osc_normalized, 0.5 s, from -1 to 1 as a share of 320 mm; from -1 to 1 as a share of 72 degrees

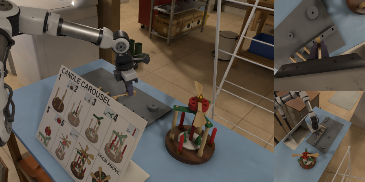R 766 109 136, 19 -6 -98, -36 -93 -1, 11. Base. Camera 199 -473 685, 60 57 -56, 71 -70 5

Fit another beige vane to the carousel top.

[0.063, -0.188, 0.131, 0.004, 0.010, -0.502, 1.00, 0.000, 0.000, 0.000]
